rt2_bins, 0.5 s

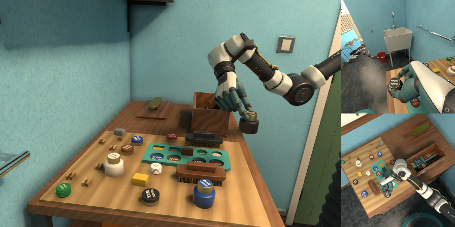R 530 -165 196, -38 54 -75, 82 57 0, 18, tips 15 24 124, 15 69 126, 7 45 63, -10 43 56, -22 42 51. Base. Camera 952 337 395, -34 -88 -32, -94 34 5

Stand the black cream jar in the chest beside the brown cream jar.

0 129 126 128 128 128 128 248 128 128 128 128 128 128 128 128 128 128 128 128 128 128 128 155 92 81
